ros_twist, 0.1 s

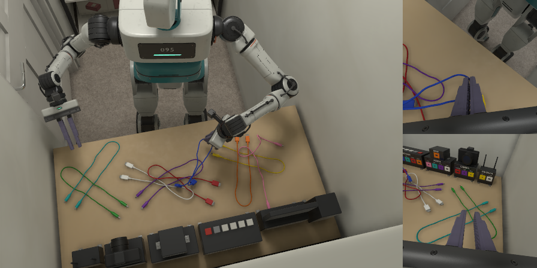R 418 -364 948, 82 29 -50, 34 -94 0, 18. L 383 155 887, -18 -29 -94, -85 53 0, 3. Base. Camera 906 24 2255, -37 7 -93, 5 100 5

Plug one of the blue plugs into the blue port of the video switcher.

right_twist: {linear: {x: 0.000, y: 0.000, z: 0.000}, angular: {x: 0.00, y: 0.00, z: 0.00}}
right_gripper: {position: 0.018}
left_twist: {linear: {x: -0.084, y: 0.052, z: -0.149}, angular: {x: 0.27, y: -0.17, z: -0.19}}
left_gripper: {position: 0.000}
cmd_vel: {linear: {x: 0.000, y: 0.000}, angular: {z: 0.00}}
